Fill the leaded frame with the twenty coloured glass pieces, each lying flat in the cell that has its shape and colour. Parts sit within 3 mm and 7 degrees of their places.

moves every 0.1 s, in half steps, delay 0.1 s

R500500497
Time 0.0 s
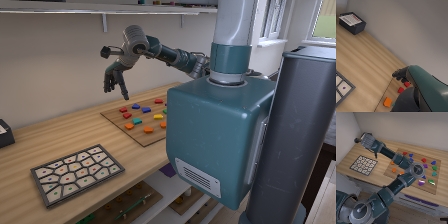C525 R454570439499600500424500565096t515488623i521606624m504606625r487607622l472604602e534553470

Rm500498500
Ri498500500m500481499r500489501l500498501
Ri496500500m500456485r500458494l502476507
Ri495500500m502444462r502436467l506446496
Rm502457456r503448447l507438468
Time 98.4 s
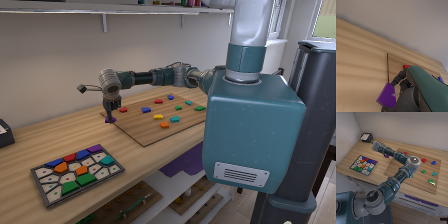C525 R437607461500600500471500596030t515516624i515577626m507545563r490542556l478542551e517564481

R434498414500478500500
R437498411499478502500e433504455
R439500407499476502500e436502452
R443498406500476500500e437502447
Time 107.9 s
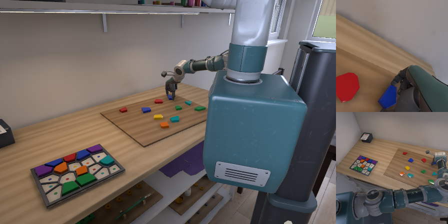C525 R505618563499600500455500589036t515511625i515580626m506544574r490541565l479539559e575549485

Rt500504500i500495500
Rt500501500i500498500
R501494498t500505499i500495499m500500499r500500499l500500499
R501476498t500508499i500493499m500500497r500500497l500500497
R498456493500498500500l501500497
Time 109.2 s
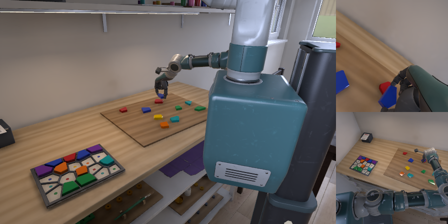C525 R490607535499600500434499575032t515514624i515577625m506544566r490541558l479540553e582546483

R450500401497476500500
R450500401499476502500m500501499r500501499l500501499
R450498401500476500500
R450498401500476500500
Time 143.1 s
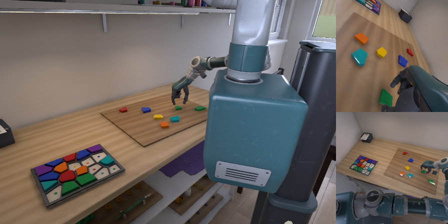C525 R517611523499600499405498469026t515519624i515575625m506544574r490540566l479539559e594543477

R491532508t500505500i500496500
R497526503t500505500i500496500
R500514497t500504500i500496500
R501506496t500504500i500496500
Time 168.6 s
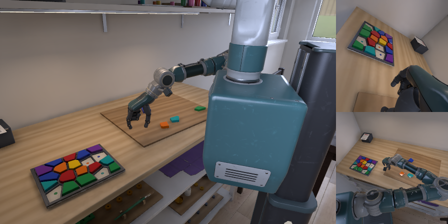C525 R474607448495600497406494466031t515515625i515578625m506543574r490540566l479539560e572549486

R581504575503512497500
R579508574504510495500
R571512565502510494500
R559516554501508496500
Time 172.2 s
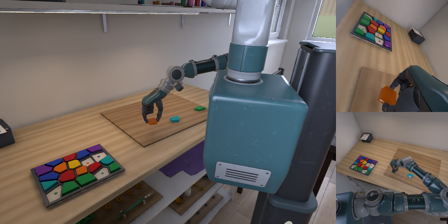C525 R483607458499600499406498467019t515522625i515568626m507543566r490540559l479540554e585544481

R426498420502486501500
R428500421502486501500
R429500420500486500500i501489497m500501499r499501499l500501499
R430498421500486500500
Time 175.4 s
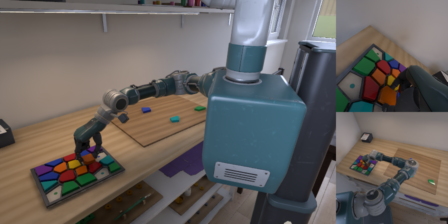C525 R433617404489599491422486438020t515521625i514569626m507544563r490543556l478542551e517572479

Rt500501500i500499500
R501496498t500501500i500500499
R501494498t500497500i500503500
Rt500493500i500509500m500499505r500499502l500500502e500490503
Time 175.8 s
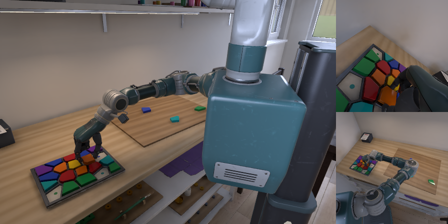C525 R433616404489599491422486438022t515520625i514570625m507544563r490543556l478542551e517572479

Ri501509500m500498507r500498506l501498505
Rt500498500i501505500m500498507r500499504l500499503
Rm500500506r500498507l501498505
R501494498t500502500i500499500m500501504r500499505l500499504
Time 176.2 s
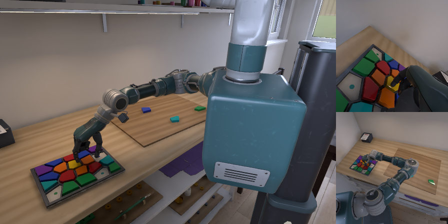C525 R433616404489599491422486438031t515514625i515578625m507542570r490541560l478540555e517570479

R502476501m500501503r500499505
R505458509t500498500i500502500
R516456537501504498500t500495500i500505500l501500501
R527466567501506498500
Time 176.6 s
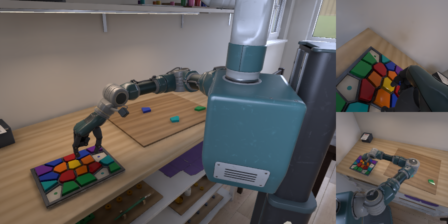C525 R433611406489599491422486439031t515515625i515578625m507543574r490540566l478539559e518569480

R535480589501508498500
R539490597501508496500
R539496600501510496500
R540498601503510497500
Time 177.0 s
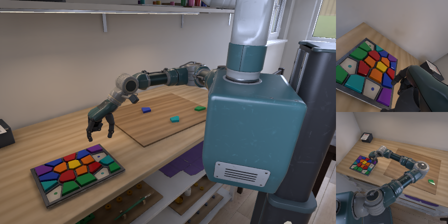C525 R441607426491599493418488443037t515511625i515582625m507543574r490540566l479539559e532563486

R540500601503508497500
R540500601501508496500
R539500603501510496500
R539498603504510495500
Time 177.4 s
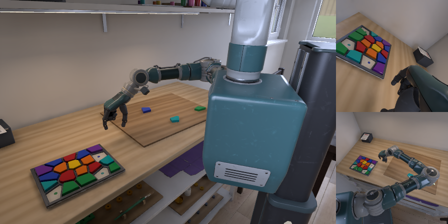C525 R449607448492600494415490449037t515511625i515582625m507543574r490540566l479539559e549559488

R540498601504508495500
R540500601503508497500
R540500601503510497500
R540498601503510497500
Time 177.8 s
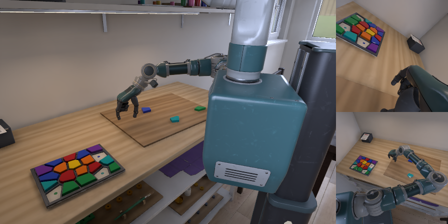C525 R457607470494600496411493454037t515511625i515582625m507543574r490540566l479539559e561554488

R540498601501508496500
R540500601503508497500
R540504601504510495500
R540508599504510495500
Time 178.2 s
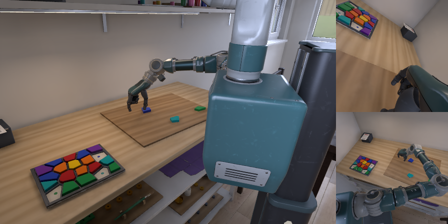C525 R466607493496600498408496460037t515511625i515582625m507543574r490540566l479539559e567551487

R536512588503508497500
R529516574503506497500
R522516552503504497500
R514514530
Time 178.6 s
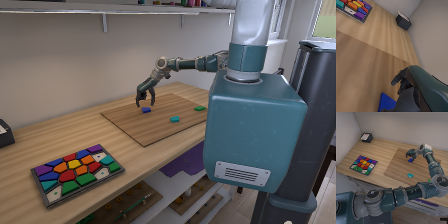C525 R473610511499600499406498465037t515511625i515582625m507543574r490540566l479539559e568551487

R508508512
R503502503
hold
R500498497500502500500
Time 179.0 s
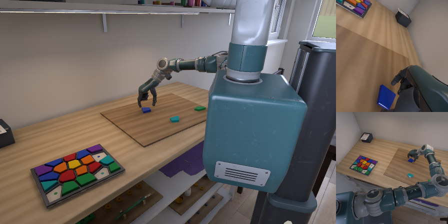C525 R474612514499600499406499466037t515511625i515582625m507543574r490540566l479539559e567551487

hold
hold
R496510502
R492522506499498502500t500504500i500497500
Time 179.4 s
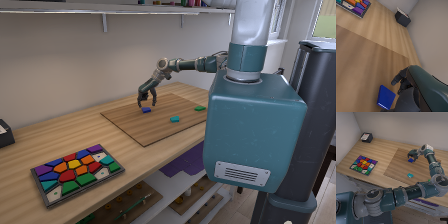C525 R474612514499600499406499467037t515511625i515582625m507543574r490540566l479539559e567551487

R495528503t500506500i500495500
R498526499
R501516498t500504500i500495500
Rt500504500i500495500
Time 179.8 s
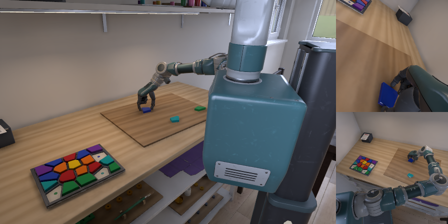C525 R472618515498600498406498466029t515516625i515578625m507543574r490540566l479539559e565553488

R501500496t500504500i500495500
Rt500504500i500495500
Rt500503499i500497499
Rt501507499i501493499m500500498r500500498l500500499
R501494498t501510498i501490498m500500497r500500497l500500497
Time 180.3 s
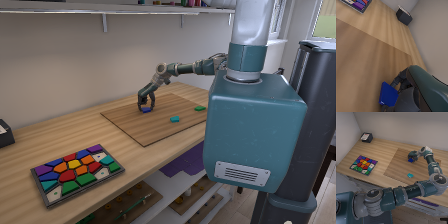C525 R472618515498600499406498466026t515518625i515574625m507543574r490540566l479539559e565554488

R501476498m500500497
R499456494t501511498i501490498m500500497r500500497
R492448470502498501500m500500497r500500497l501501498
R483452442502494501500m500500497l501501498
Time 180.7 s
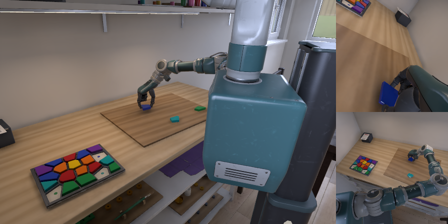C525 R472613514498600499406498466024t515519624i515573625m507543570r490540562l479539556e565553487

R476468417500490500500m500500497r500500497l501501498
R472480406500490500500m500500497l500500498
R470492399500490500500m500500497r500501497l500500498
R468496398500490500500
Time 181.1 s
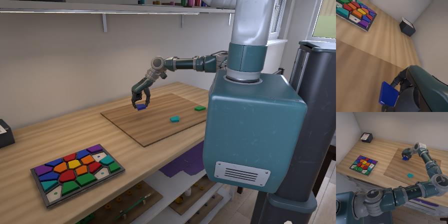C525 R467607497498600499409498460024t515519624i515573625m507543566r490540559l479540554e567551487

R468498398500490500500m500501498l500501498
R469498396500490500500
R469498396500490500500m500501498r499501499
R469498396500488500500
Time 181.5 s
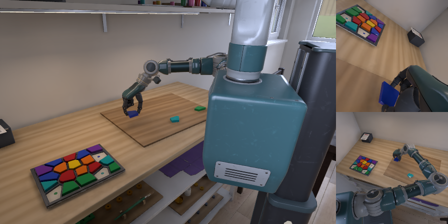C525 R460607475499600500412499453025t515519624i515573625m507544564r490541557l479541552e563554488

R468498398500488500500
R470498399500490500500r500501499l500501499e452518501
R471498398500490500500e446518499
R469498396500490500500e442518498
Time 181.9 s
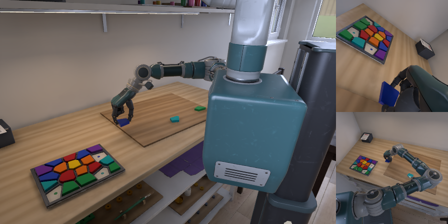C525 R453607454499600500416499446025t515519624i515573625m507545563r490542556l478542551e554558488

R469500396500490500500e433524493
R471500398500490500500
R471506398499490502500
R471510400500490500500
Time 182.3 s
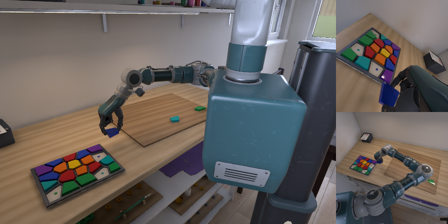C525 R447607433500600500420500440025t515519624i515573625m507545563r490542556l478542551e539563487

R475516411500490500500
R479520425500492500500
R487522447500494500500
R493518468
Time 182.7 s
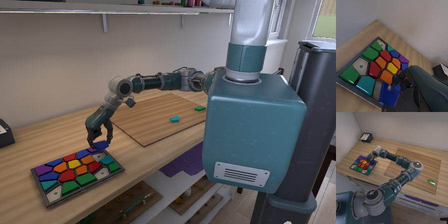C525 R441611415500600500424500435025t515519624i515573625m507545563r490542556l478542551e525569482

R499510486
hold
hold
hold
R501506498495498506500
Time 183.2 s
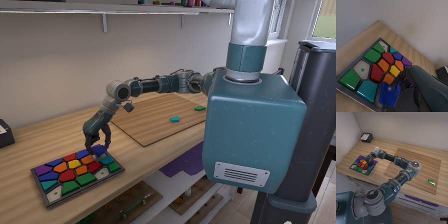C525 R441613413500600500425500434025t515519624i515573625m507545563r490542556l478542551e522571481

R504514501491498511500
R506516502490500512500
R504514501490500512500t500508499i501492499r500501500
R504510498t500503500i500497500r500501500
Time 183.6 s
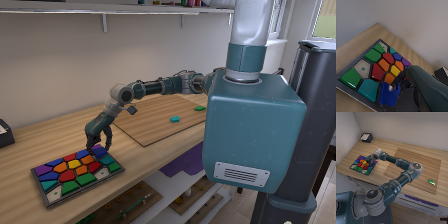C525 R441616413494600495425492434025t515519624i515573625m507545563r490542556l478542551e526572482

Rt500499500i500501500r500499500
Rt500499500i500501500r500499500
Rt500501500i500499500
R501496498t501500500i500499500
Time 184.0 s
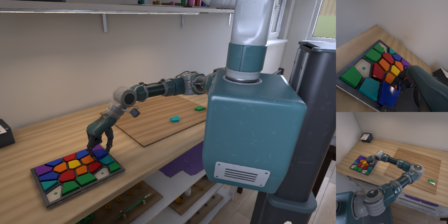C525 R441617413491599492426488434027t515518624i515575625m507545563r490542556l478542551e528573483

R501494498t500496500i500503500
Rt500493500i500507500m500499504r500500503l500498503
Rm500498507r500499503
Rt500497500i500503500m500499509r500499507l501498506
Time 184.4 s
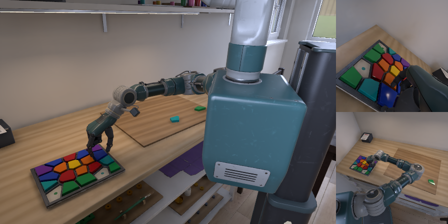C525 R441616413491599492426488434031t515515624i515578625m507544563r490542557l478542551e528573483

Rl500500504
R501496498t500501500m500501505l500500502
R503476500r500500502l500500502
R509456505t500499500i500502500r500500502
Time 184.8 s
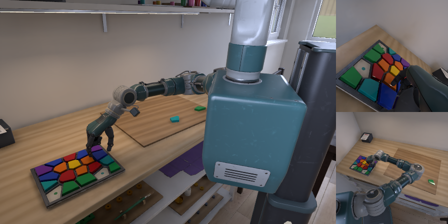C525 R441616414491599492426488434035t515512624i515581625m507543572r490541563l478540556e528573483

R528456526502496501500r500500502
R551466551503494500500l500500501
R569478568501492498500l500500501
R576488574501492498500
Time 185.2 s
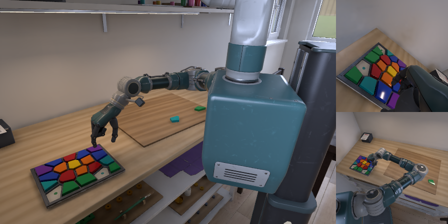C525 R447608419491599493427489432037t515511624i515583625m507544574r490541565l478540558e536568486

R578496578501490498500
R578498578503490497500
R578500578503492497500l501499501
R578500578501492498500
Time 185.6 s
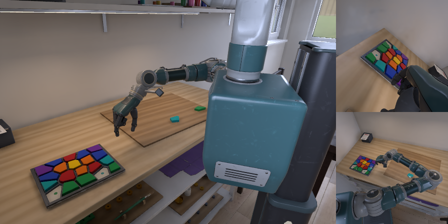C525 R463607436492599493432490428037t515511624i515583625m507544574r490541565l478540559e557558488

R578500578501490498500
R578498578503490497500
R578500578503490497500e568458478
R578500578503492497500
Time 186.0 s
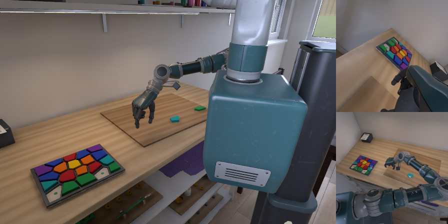C525 R480607453493600494436491423037t515511624i515583625m507544574r490541566l479539560e575545485

R578498578503492497500
R579500577503490497500
R576500577503490497500
R578498578503490497500
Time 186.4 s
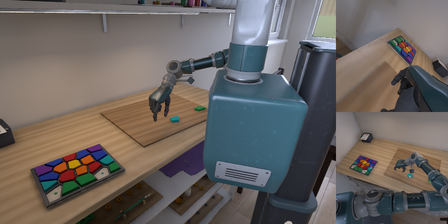C525 R496607470495600495441493419037t515511624i515583625m507544574r490541566l479539560e587538480

R578498578503492497500
R578498578503492497500
R576500577503490497500
R578500578503490497500
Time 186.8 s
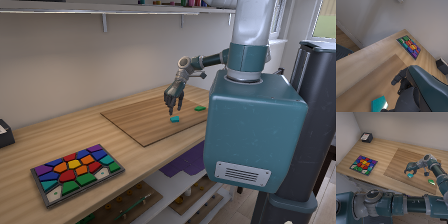C525 R513607487496600496446495416037t515511624i515583625m507544574r490541566l479539560e593535476

R576500577503492497500
R576500577503492497500
R576504577503490497500
R576508574501490496500
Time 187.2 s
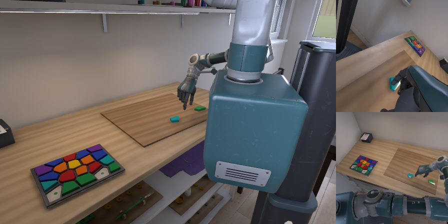C525 R529607505497600497452496412037t515511624i515583625m507544574r490541566l479539560e594535475

R567512566501492496500
R556514557503494497500
R539516540503494497500
R525516523
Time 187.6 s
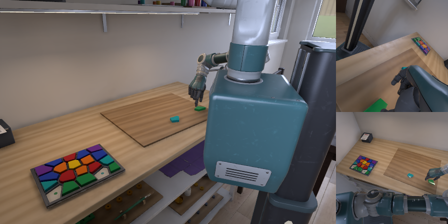C525 R544609520498600498457497410037t515511624i515583625m507544574r490541566l479539560e590537478

R511510509
hold
hold
hold
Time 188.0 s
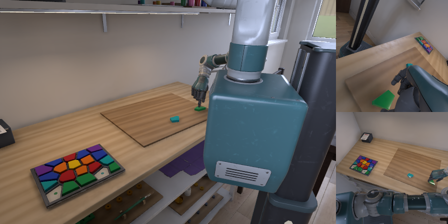C525 R547611523499600498459498409037t515511624i515583625m507544574r490541566l479539560e588539479

hold
R491514498
R484530497t500502500i500497500
R487534497t500505500i500495500
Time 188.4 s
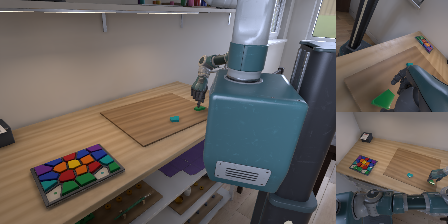C525 R546613523499600498459498409037t515511624i515583625m507544574r490541566l479539560e588539479

R494526498
R500514497t500504500i500495500
R500506497500500503500t500504500i500495500
Ri500495500
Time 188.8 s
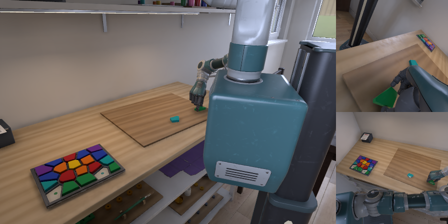C525 R545618523499600498458498409030t515516624i515577626m507544574r490541566l479539560e586541481

R500500497t500504500i500494500
Rt500501500i500498500
Rt501505499i501495499l500500499
R500496497t501509498i501491498m500500497r500500497l500500497
R500476497t501510498i501490498l501500497
R498454493t500511498i501489498m500500497r500500497
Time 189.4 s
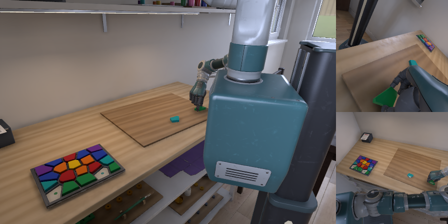C525 R544618523498600498459498409026t515518624i515573625m507544572r490541564l479539558e586541481

R481446473500494500500t500510499m500500497r500500497l501501497
R460452448500486500500m500500497
R444468427500480500500m500500497r500500497
R433482415500480500500i501490498m500500497r500500497l500500498
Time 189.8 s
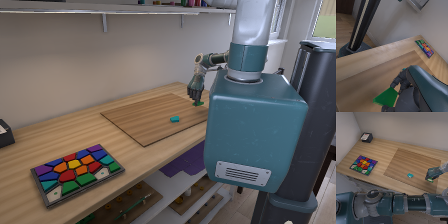C525 R539608516498600499465498406025t515518624i515573625m507544569r490541561l479540555e590538478

R429492410500480500500
R429498410500480500500m500500497r500501497l500500498
R429500410499478502500
R429500410499478502500m500500497l500501499
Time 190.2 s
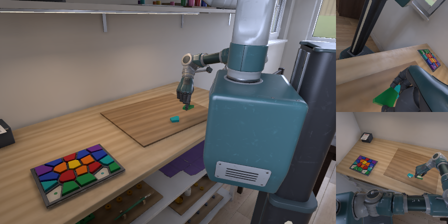C525 R524607497499600499480499402025t515518624i515573625m507544565r491541558l479540552e590537478

R429498410499480502500
R431498408499480502500m500501498r499501499l500501499
R431500408499480502500
R429500410500480500500
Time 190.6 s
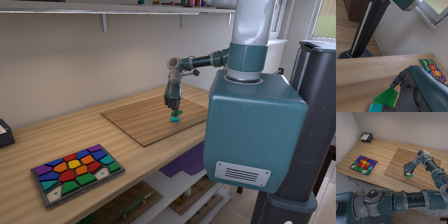C525 R510607478499600499495498400026t515518624i515573625m507544563r490542557l479541551e584541481

R431500411500478500500
R432498410499478502500
R431498408499480502500
R431498408500480503500
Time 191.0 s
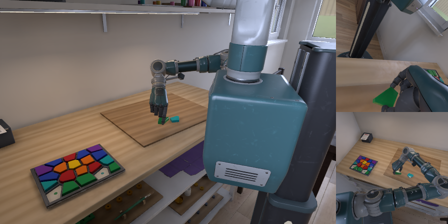C525 R495607459499600498511498401026t515518624i515573625m507545562r490542556l478541551e570549486

R431500408502480501500
R432498410500480500500e395540501
R432498410500478500500e391540493
R432498410500478503500e391536484
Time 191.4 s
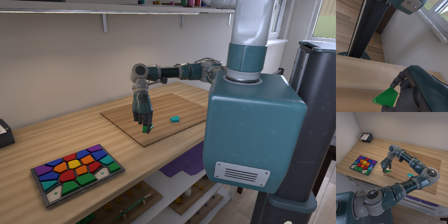C525 R480607440500600499526499403026t515518624i515573625m507545562r490542556l478541551e549560488

R434502408499480502500
R432498410500480500500
R432498410500480500500
R431498408502480501500
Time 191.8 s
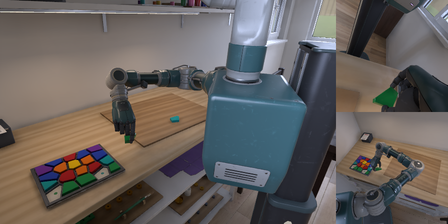C525 R465607422500600499541499409026t515518624i515573625m507545562r490542556l478541551e524567483

R432500410500478503500e394510440
R432500410500478503500e396502431
R434500411502480501500e402502424
R434498408500480500500e407500415
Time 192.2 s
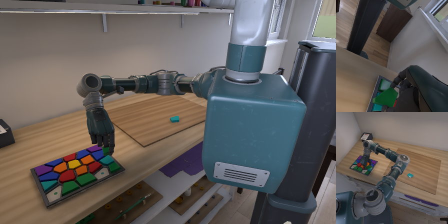C525 R450607403500600499555500416026t515518624i515573625m507545562r490542556l478541551e501570470

R434500408499480502500e412494408
R432500410502480501500
R434506411502478501500
R435510412500478503500
